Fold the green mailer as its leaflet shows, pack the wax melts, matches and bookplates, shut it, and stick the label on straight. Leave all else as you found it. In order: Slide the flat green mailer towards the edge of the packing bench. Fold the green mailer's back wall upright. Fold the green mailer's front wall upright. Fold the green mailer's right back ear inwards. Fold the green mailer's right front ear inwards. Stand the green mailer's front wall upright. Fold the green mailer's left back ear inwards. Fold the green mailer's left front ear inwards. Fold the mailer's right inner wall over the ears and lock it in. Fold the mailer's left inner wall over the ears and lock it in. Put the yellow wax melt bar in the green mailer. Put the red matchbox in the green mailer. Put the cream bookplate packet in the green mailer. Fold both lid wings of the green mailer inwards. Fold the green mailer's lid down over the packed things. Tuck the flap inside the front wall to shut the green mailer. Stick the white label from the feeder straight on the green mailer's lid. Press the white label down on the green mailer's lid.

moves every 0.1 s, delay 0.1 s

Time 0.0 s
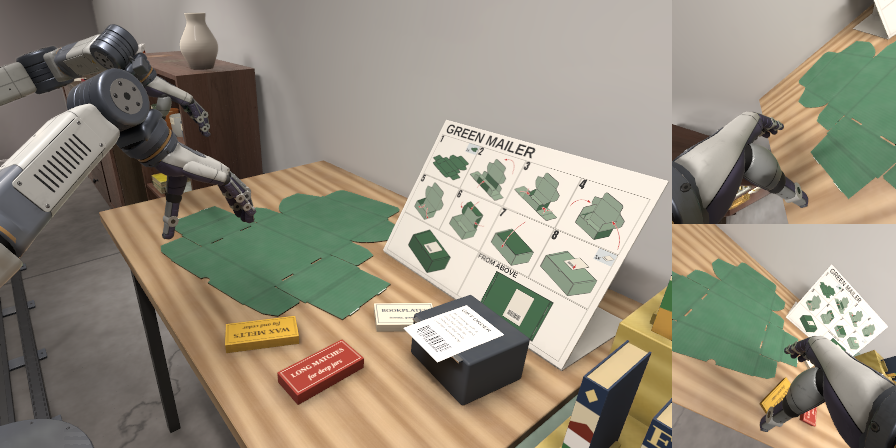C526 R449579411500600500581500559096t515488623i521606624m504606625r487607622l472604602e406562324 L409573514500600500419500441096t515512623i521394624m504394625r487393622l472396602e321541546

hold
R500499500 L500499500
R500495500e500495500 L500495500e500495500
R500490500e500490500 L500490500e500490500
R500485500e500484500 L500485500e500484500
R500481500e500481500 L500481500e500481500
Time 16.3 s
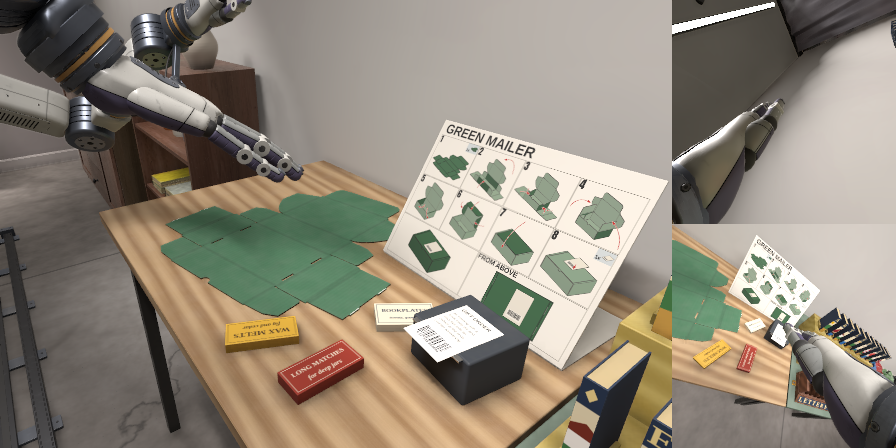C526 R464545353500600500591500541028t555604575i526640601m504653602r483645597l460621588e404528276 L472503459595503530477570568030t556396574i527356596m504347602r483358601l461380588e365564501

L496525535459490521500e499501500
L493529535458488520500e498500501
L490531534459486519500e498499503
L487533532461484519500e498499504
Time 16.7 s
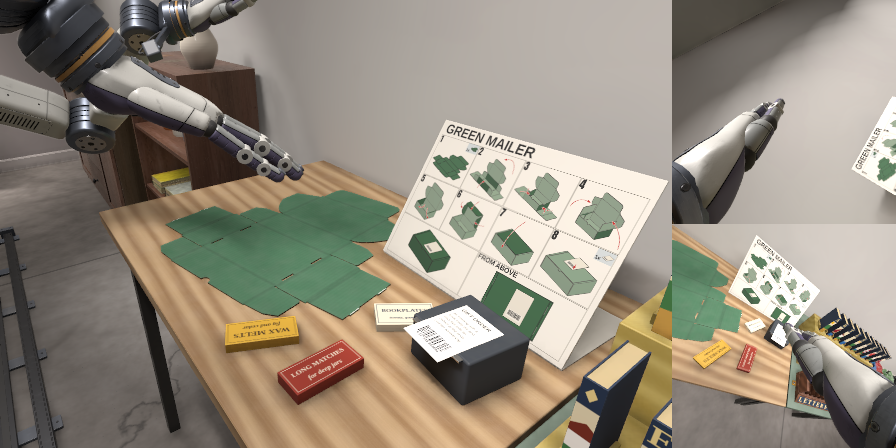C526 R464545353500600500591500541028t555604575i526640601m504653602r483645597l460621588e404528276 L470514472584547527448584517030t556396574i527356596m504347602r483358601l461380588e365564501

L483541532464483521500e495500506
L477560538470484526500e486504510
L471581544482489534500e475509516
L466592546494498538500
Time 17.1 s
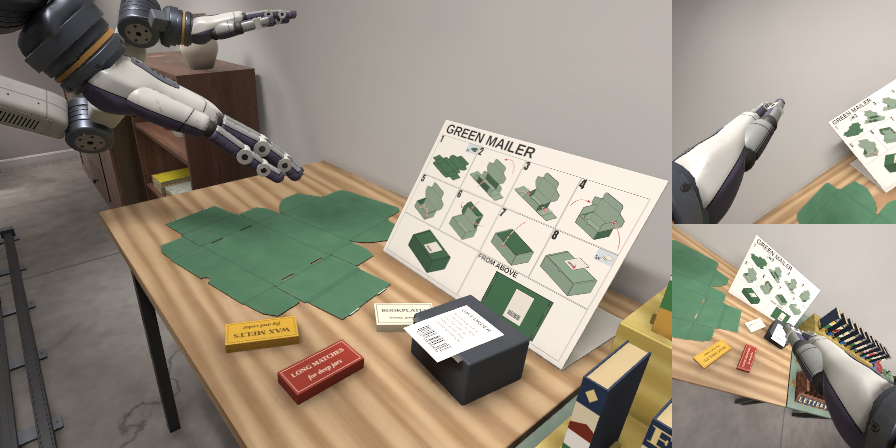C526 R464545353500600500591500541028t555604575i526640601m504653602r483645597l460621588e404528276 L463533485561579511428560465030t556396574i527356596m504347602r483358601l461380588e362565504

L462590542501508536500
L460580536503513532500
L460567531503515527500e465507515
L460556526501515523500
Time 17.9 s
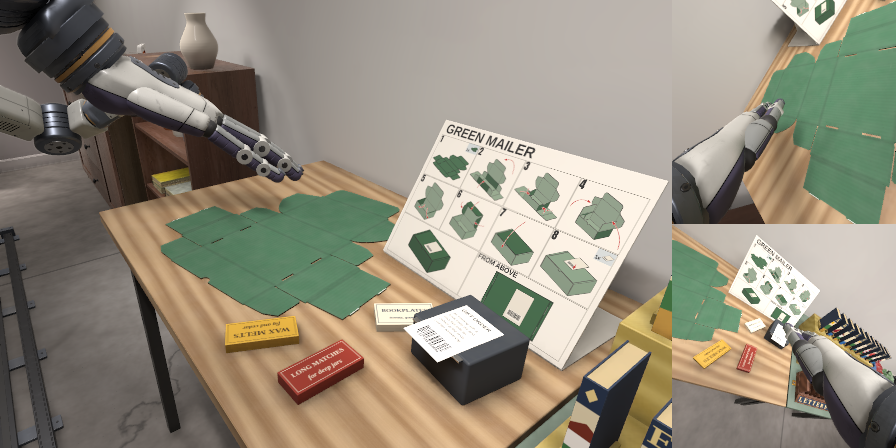C526 R464545353500600500591500541028t555604575i526640601m504653602r483645597l460621588e404528276 L429590512489599506401490488030t556396574i527356596m504347602r483358601l461379588e335570517

L471524513497510510500r500501500
L474519511497508509500r500497496
L478516509497507507500
L483512506497505505500
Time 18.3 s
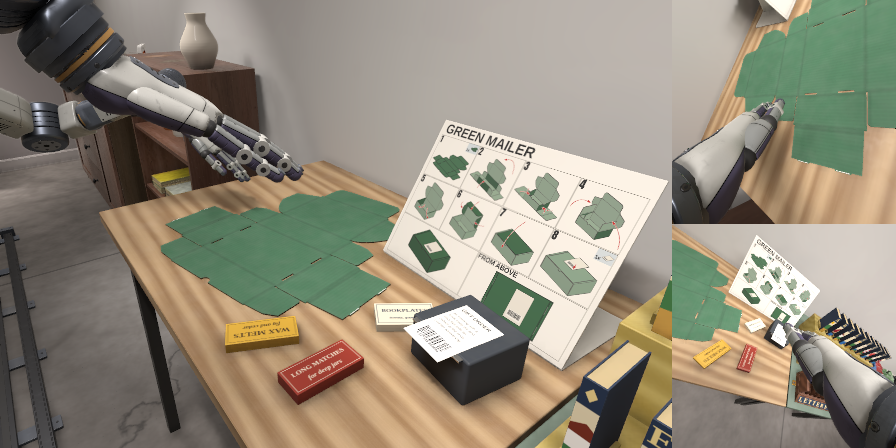C526 R464545353500600500591500541028t555604575i526640601m504653602r483645597l460621588e404528276 L416600517475597504403475503030t556396574i527356596m504347602r483360603l461379588e326570520

L488508505498504504500
L492505503
L496503502500501501500
hold
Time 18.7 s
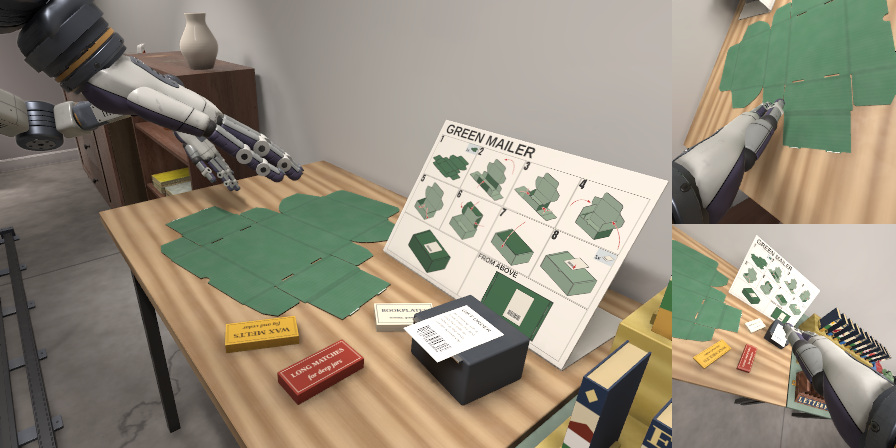C526 R464545353500600500591500541028t555604575i526640601m504653602r483645597l460621588e404528276 L410604519469595503405469510030t556396574i527356596m504347602r483358601l461379588e323569520

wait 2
R500500501
R499501504502499501500
R497503508504499503500
R495504513507498505500
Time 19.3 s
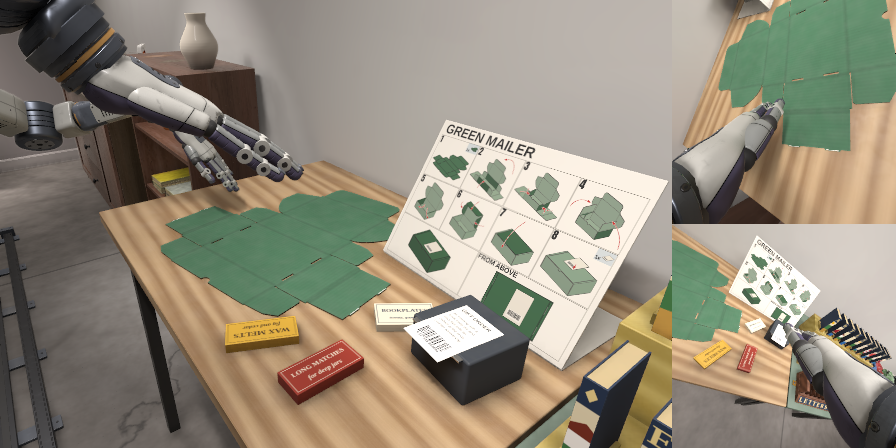C526 R464545354499600501591500541028t555604575i526640601m504653602r483645597l460621588e404528276 L410604519469595503405469510030t556396574i527356596m504347602r483358601l460379588e323569521

R494505518510498506500
R492505523513498508500 Ll500501500
R489505527515497510500
R487504531518497512500
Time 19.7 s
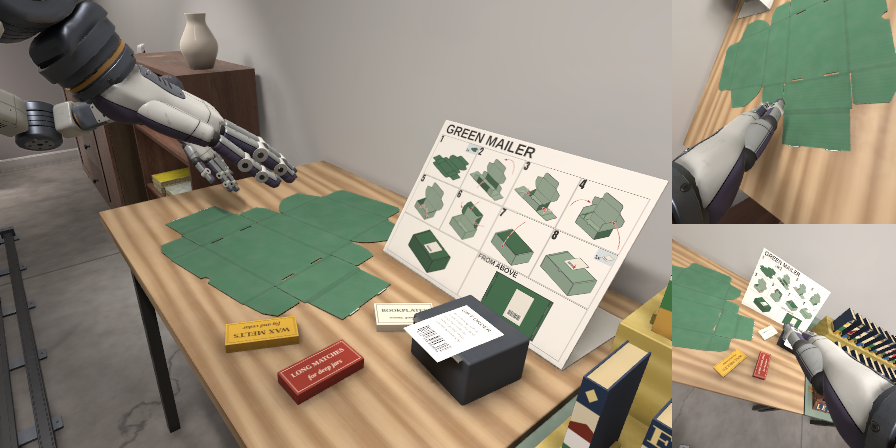C526 R461547361491599513590502544028t555604575i526640601m504653602r483645597l460621588e405529277 L410604519469595503405469510030t556396574i527356596m504347602r483358601l461379588e323569521

R486502534520498514500 Ll499496495
R485499536522499517500
R484494537525500520500
R484490537527501523500
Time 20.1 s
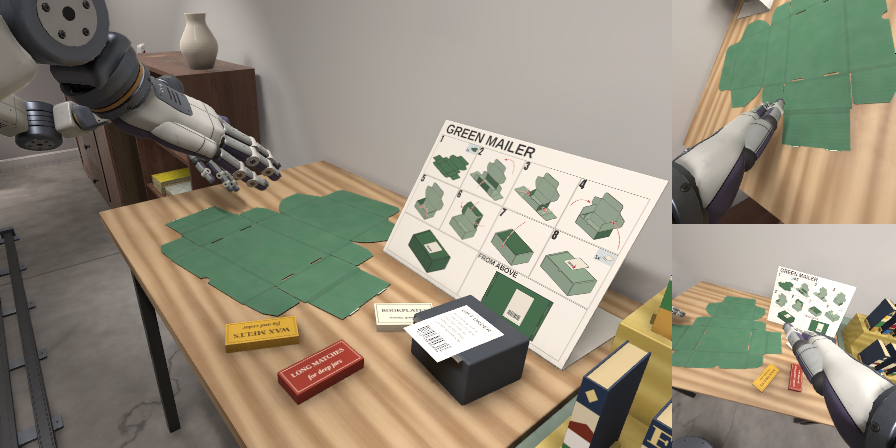C526 R455547375472588538587507548028t555604575i526640601m504653602r483645597l460621588e406533279 L410604519469595503405469510030t556396574i527356596m504347602r483358601l461380589e323569521

R486485536529503525500
R490480533530504528500 Lr500501500
R495475530532506531500e502516505 Lr499497496
R503473524532508534500e501516505
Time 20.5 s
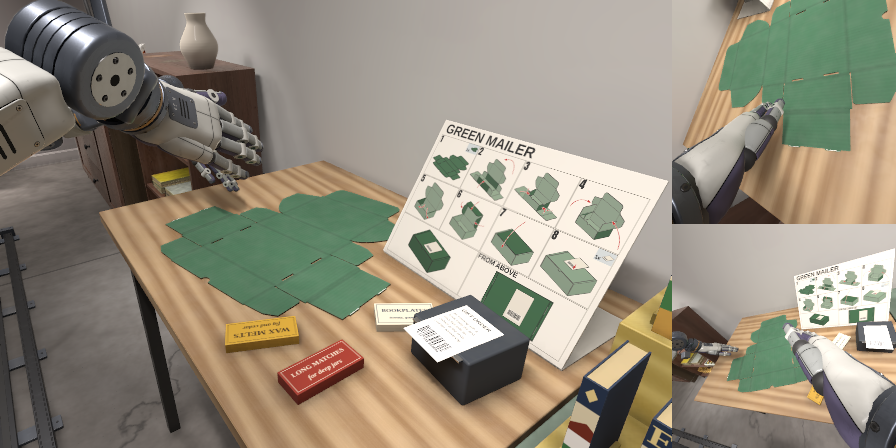C526 R448540391448553568585518550028t555604575i526640601m504653602r483645597l460621588e408539281 L410604519469595503405469510030t556396574i527356596m504347602r483359602l460379588e323569521

R511472518532510538500e500517505
R522473511533512541500e499519505
R533478504533514544500e498521506 Lr500497496
R543486496532515547500e497522506
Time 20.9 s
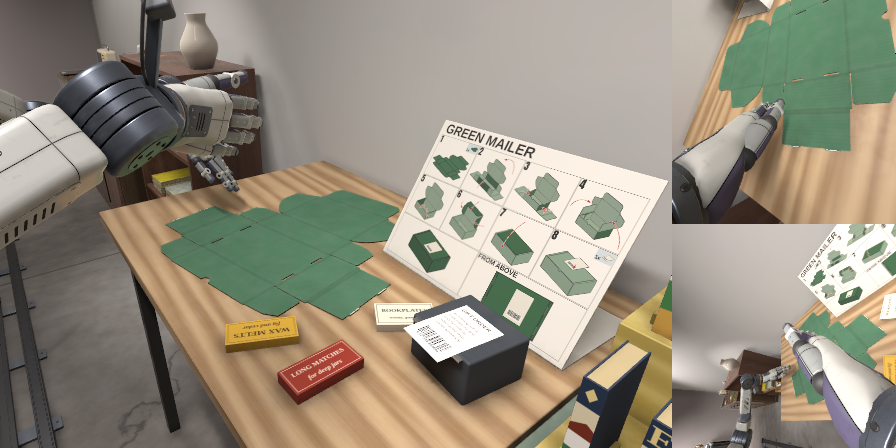C526 R452526400448489585577537552028t555604575i526640601m504653602r483645597l460621588e408546283 L410604519469595503405469510030t556396574i527356596m504347602r482358601l460379588e323569521

R550496488530516549500e495523506
R555509482529517551500e494523506
R557522478528517551500e494522506
R555534476527517551500e494522507
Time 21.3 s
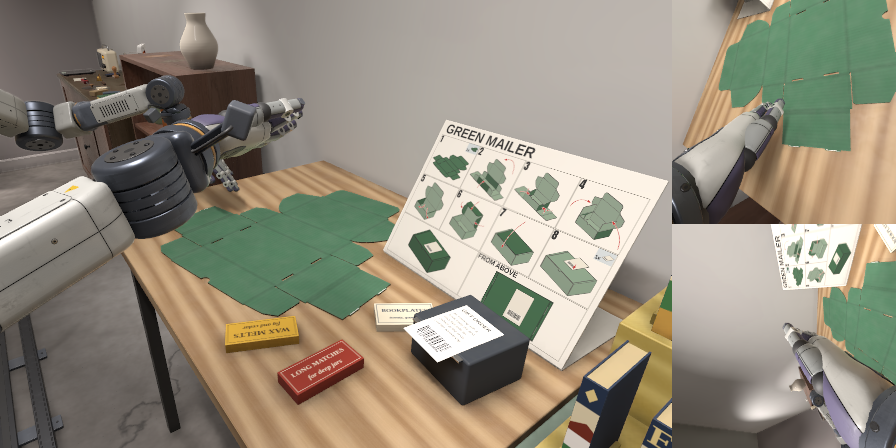C526 R473522396495433574555560558028t555604575i526640601m504653602r483645597l460621588e407555286 L410604519469595503405469510030t556396574i527356596m504347602r483358601l460379588e323569521

R549544477525516550500e494522508
R540552480523514549500e494521509
R531557485522512548500
R521559492520510546500
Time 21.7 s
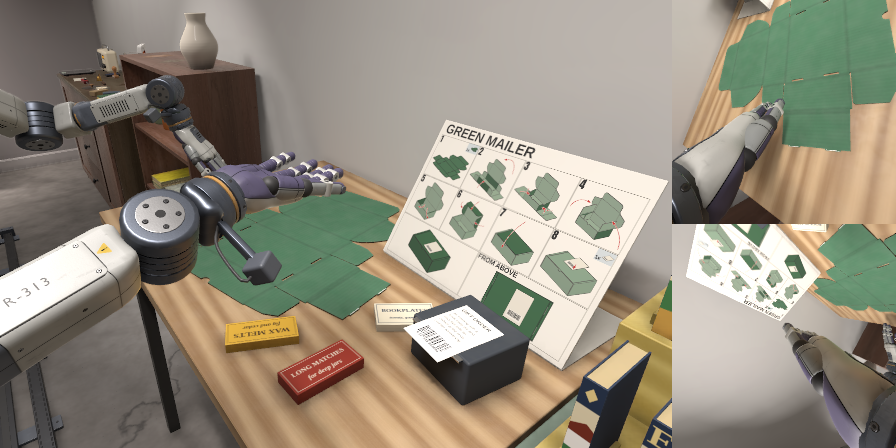C526 R496538385559431542524565572028t555604575i526641601m504653602r483645597l460621588e404564289 L410604519469595503405469510030t556396574i527356596m504347602r483358601l460379588e323569521

R512559500519507546500e498520515
R505561510520505548500e501521519
R500564520521504553500e505522526
R496568531522506559500e513521535 Ll500501500
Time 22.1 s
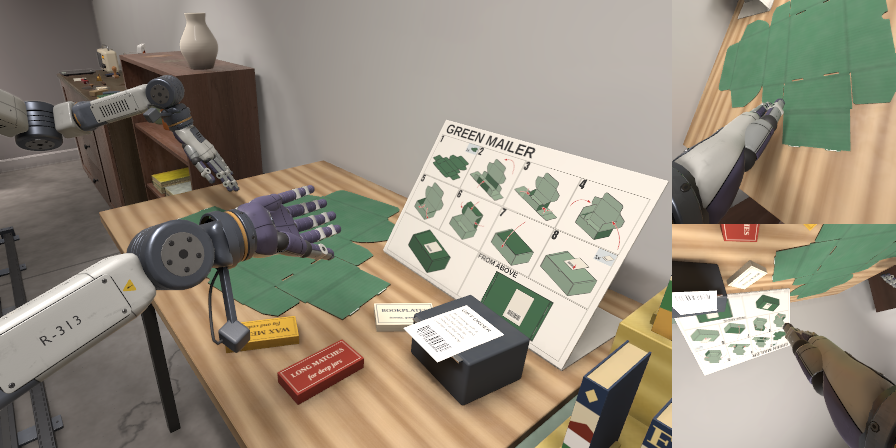C526 R504564384595475520494549587028t555604575i526641601m504653602r483645597l460621588e403572295 L410604519469595503405469510030t556396574i527356596m504347602r483358601l460379588e323569521

R494564538521508561500e520517542 L500500500
R494555538517511556500e524511544
R496541533511514549500e525503542 Ll499496495
R496530528506516542500e524498540
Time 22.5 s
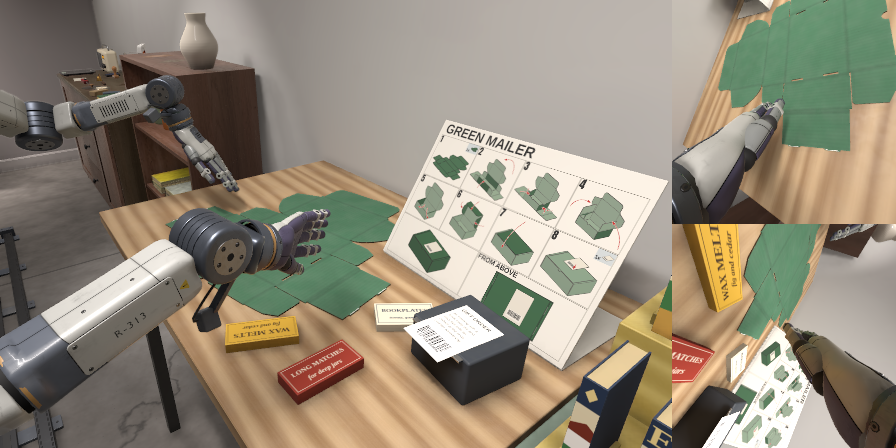C526 R502593397587548513480509598028t555604575i526641601m504653602r483645597l460621588e410579310 L410604519469595504405469510030t556396574i527356596m504347602r483358601l461382591e323569521

R496521525503518537500e523494538
R495516523501518533500e521492535
R495510521500519529500e520490533
R494506519498519526500e518488532
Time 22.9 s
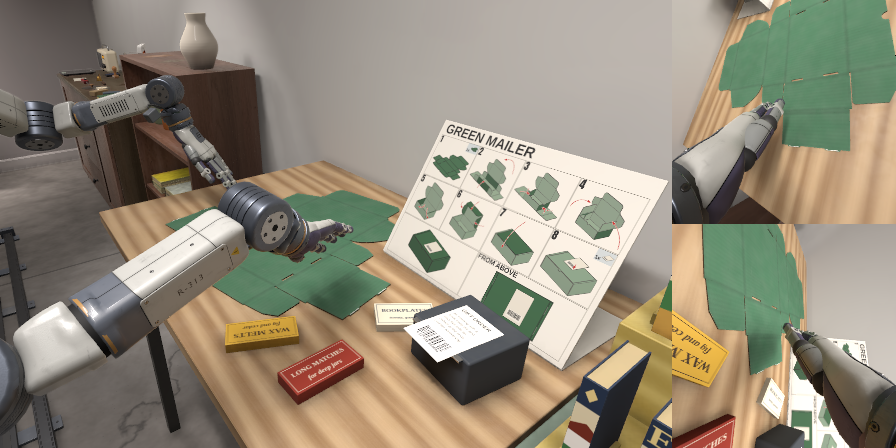C526 R498604407551586501502498600028t555604575i526641601m504653602r483645597l460621588e420577326 L410604519469595504405469510030t556396574i527356596m504347602r483358601l460379588e323569521

R494502518497519523500e516487530
R494499516496518520500e515486529
R494497514496517517500e514486526
R495494512495517515500e512485524
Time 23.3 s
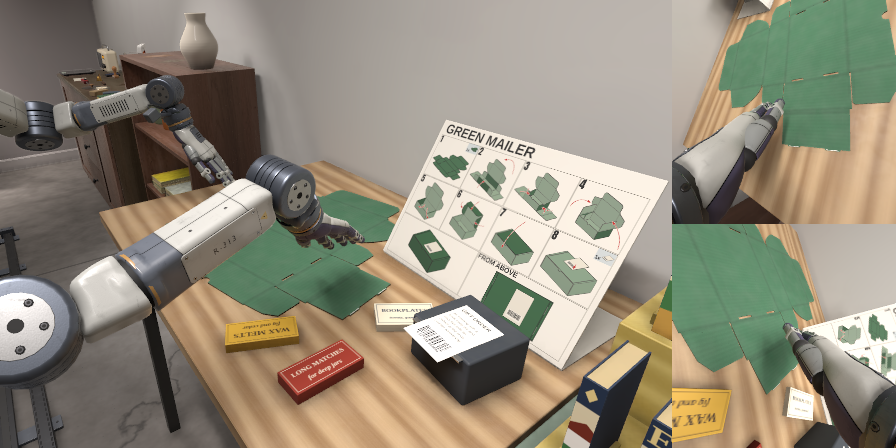C526 R495606414519597488527507596028t555604575i526641601m504653602r483645597l460621588e426572338 L410604519469595504405469510030t556396574i527356596m504347602r483358601l460379588e323569521

R495493511495516513500e510486522
R495493509495514511500e508487519
R495493508496513509500e508488517
R496493506496511508500
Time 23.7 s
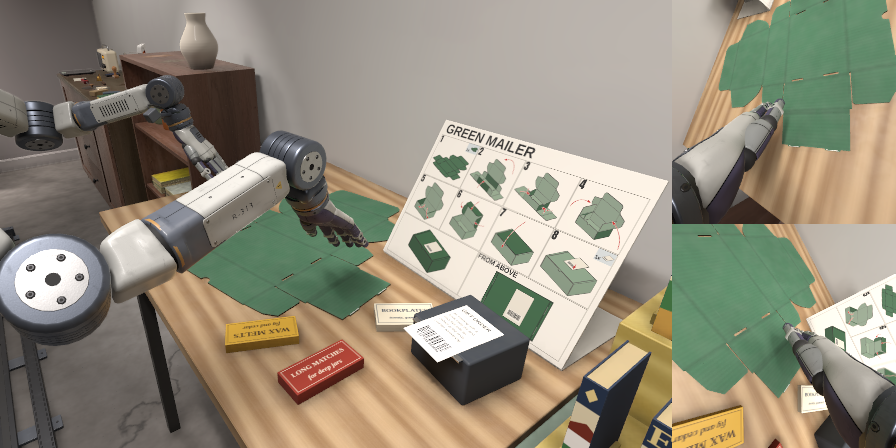C526 R492604418496598479545520587028t555604575i526641601m504653602r483645597l460621588e430566347 L410604519469595503405469510030t556396574i527356596m504347602r483358601l460379588e323569521

R497493505496509506500
R498495504497507504500
R498497503498505503500
R499498501499503502500
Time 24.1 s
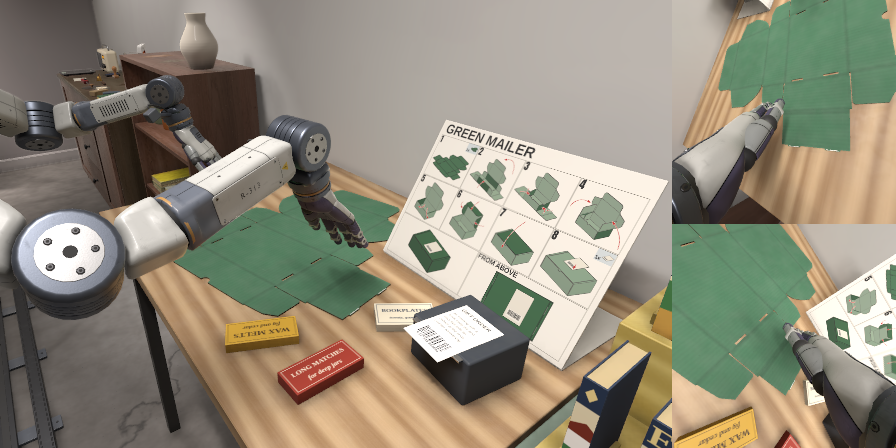C526 R490601420484596476554529579028t555604575i526641601m504653602r483645597l460621588e432563353 L410604519469595503405469510030t556396574i527356596m504347602r483358601l460379588e323569521

R500498501499502501500
hold
hold
hold
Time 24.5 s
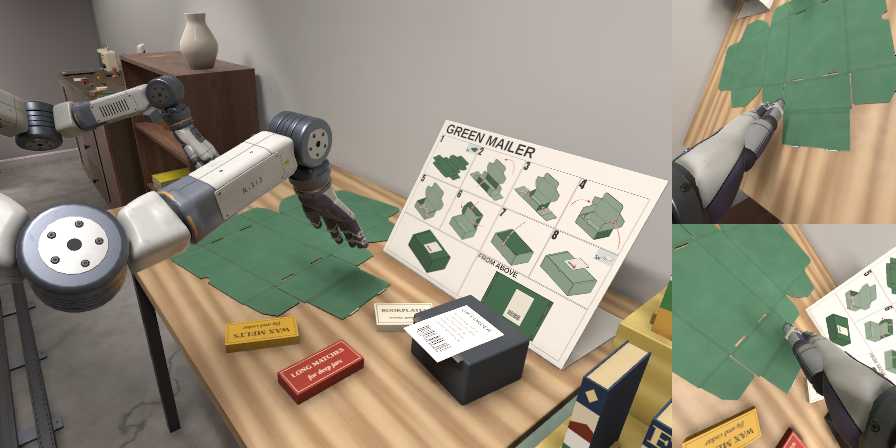C526 R489600421481595475556531577028t555604575i526641601m504653602r483645597l460621588e432562354 L410604519469595503405469510030t556396574i527356596m504347602r483358601l460379588e323569521

R508513508 L500508500
R516525517 L501517500500501500500
R519531522 L502522500
R518528520 L502522501l500501500
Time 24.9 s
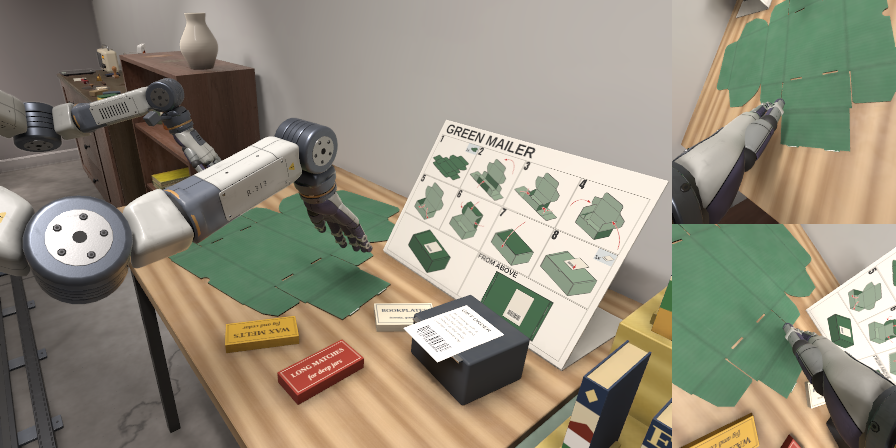C526 R492605424481595475556531577028t555604575i526641601m504653602r483645597l460621588e432561359 L410607519470595504405469510030t556396574i527356596m504347602r483358601l460379588e322570520

R513525514501499499500 L501520501
R507521509 L499517500500500500500
R498516505 L495514500l499496495
R490511504500501499500 L491511501
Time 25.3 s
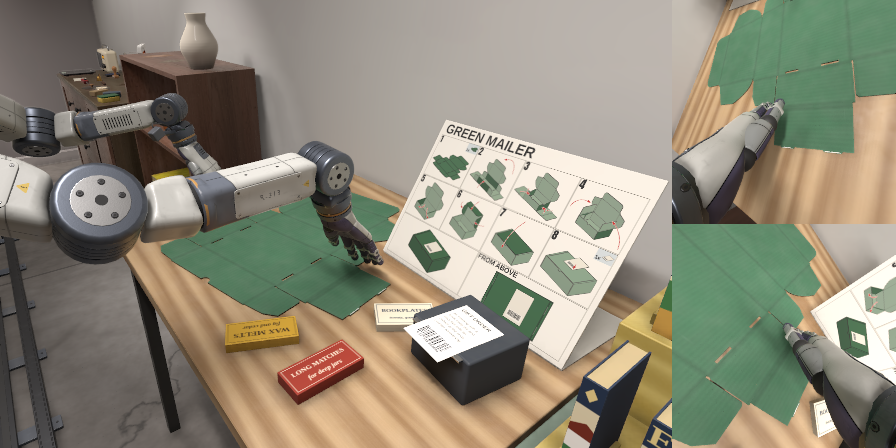C526 R498616430481595475555531577028t555604575i526641601m504653602r483645597l460621588e431557371 L410615520469595504405469510030t556396574i527356596m504347602r483358601l461382591e322573518

R479507503 L483506502500501500500
R470503504 L477501503
R464501504500501500500 L473500504500501500500
R464500504m502499501e493520478 L473500505500501500500
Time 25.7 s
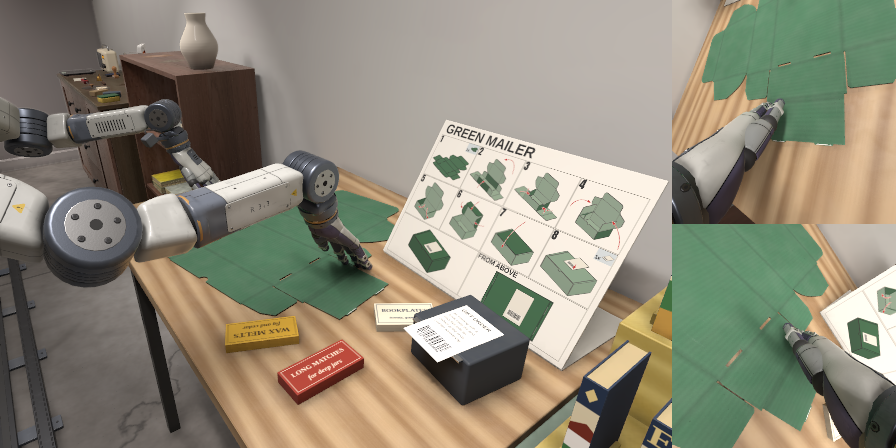C526 R491619432482595475557530577029t555604575i526641601m503654601r483645597l460621588e429564366 L405618520469595504406469511031t556396574i527356596m504346601r483358601l460380588e316573519

R465500503500502501500e494516481 L474500507500502500500m500501501
R466501503500502501500m503499502 L475500508500502501500r500501500
R469501502500502501500 L477500508499502501500r500497496
R473501501 L480501507499502501500l500498497
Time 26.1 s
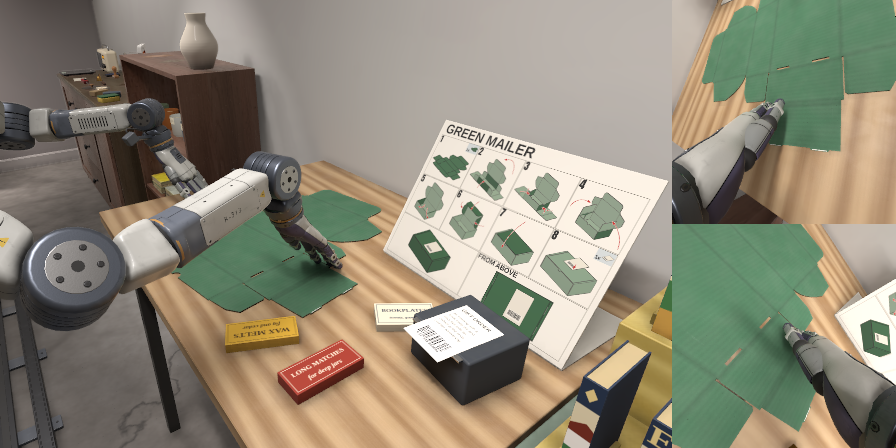C526 R476618433482595476559530575029t555604575i526641601m504654601r483645597l460621588e426572358 L394618523470595505406469513030t556396574i527356596m504346602r483359602l460379588e305569522

R481500501499501501500m502497503 L486500505500502500500
R489501500499501501500m502496504 L492500503m500501501
R495501500 L496501502
Rm502499500
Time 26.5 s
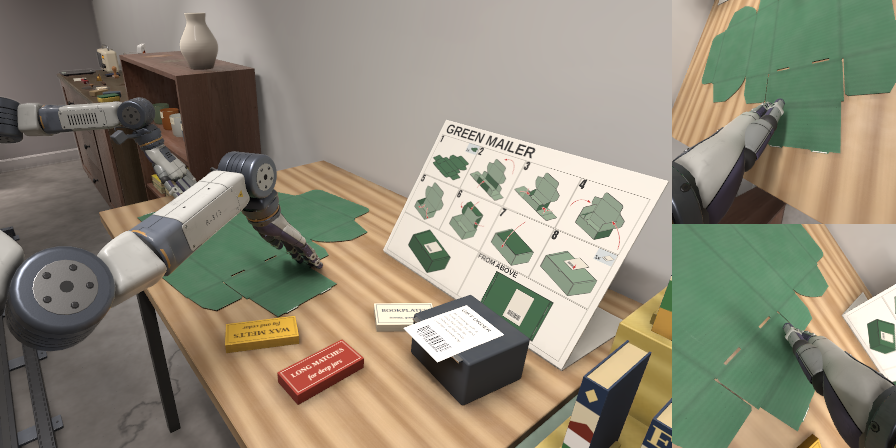C526 R468618433481595476560530574028t555604575i526641601m505654602r483645597l460621588e424576355 L388618525470595505406469516030t556396574i527356596m504346602r483358601l461380588e299566523

Rm502498501
hold
Rm501498503
R492501498500501500500m501498503 L495500500500501500500
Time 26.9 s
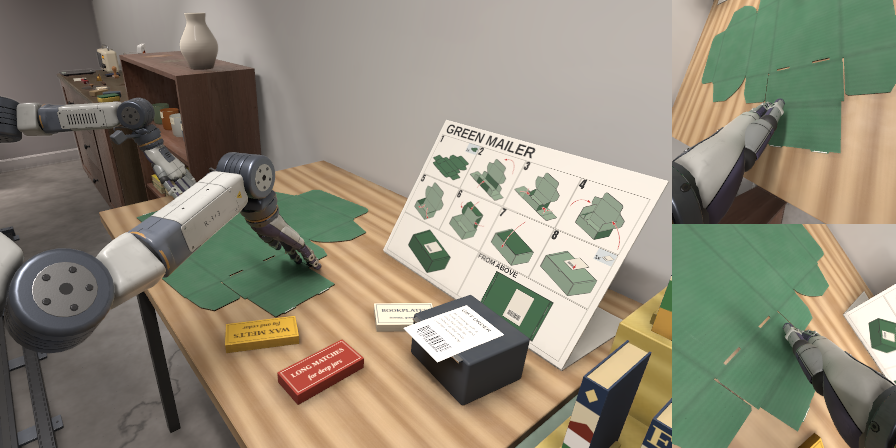C526 R468619433481595476560530574028t555604575i526641601m505654601r483645597l460621588e424576355 L387618525470595505406469516030t556396574i527356596m504346601r483358601l461380588e298566523

R479501495500502500500 L486501500500502500500m500501502
R467502491500503500500 L478501500500503501500
R462502489499503501500 L476501500500504501500
R463502488499504501500 L477501499500504500500m501504504
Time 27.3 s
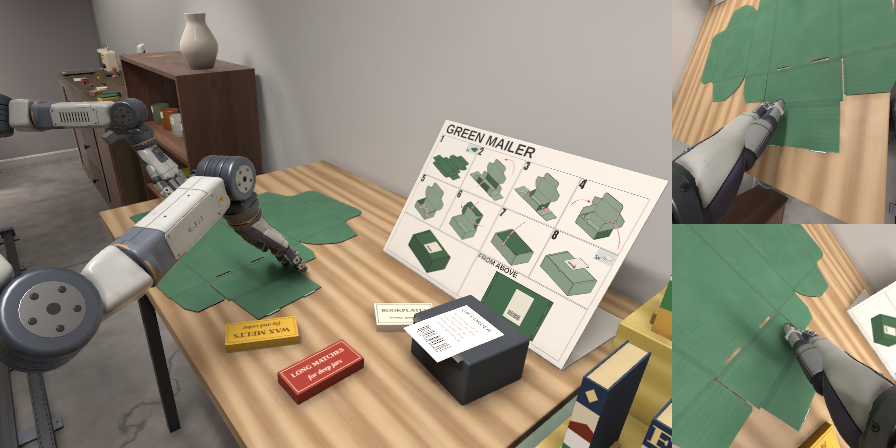C526 R459619431481596478563529572029t555604575i526641601m505654601r483645597l460621588e421579350 L382618525470595506407469519031t556396574i527356596m504345600r483358601l461380588e294563524

R465502487499504501500m501497504 L478502498500504500500m501505505
R465502485499504501500 L478502495500504501500m501504504
R466502482499503501500m501496505 L479501493500504501500m501502502
R467502481499503501500l500499500 L480501491499504501500
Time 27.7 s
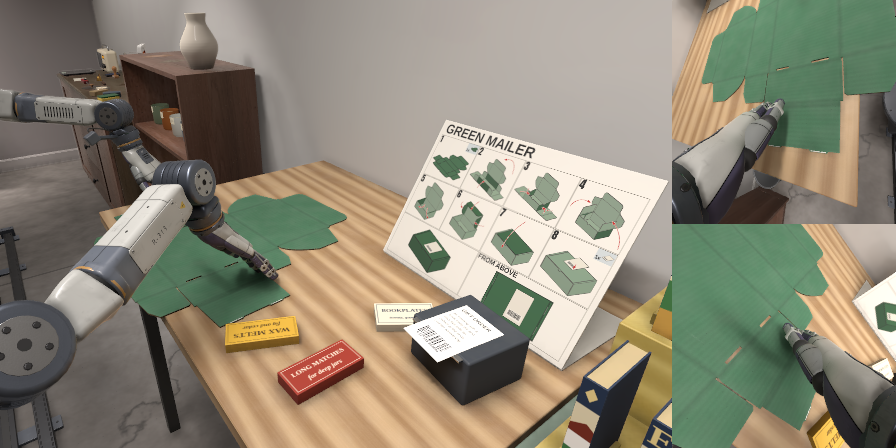C526 R445619426480596479567529568029t555604575i526641600m504655600r483645597l460621588e416584343 L373619524471595508408470524030t556396574i527356596m503346601r483358601l461379588e286556525

R469502480499503501500i501503496 L481501490499504501500m502503503
R472501482499503502500m501495506 L484501490500504501500m503503503
R477501484499503502500i501503495l499504495 L486501492500503501500r500501500
R484502488i500504495 L490501494500502501500m503503504r499497496
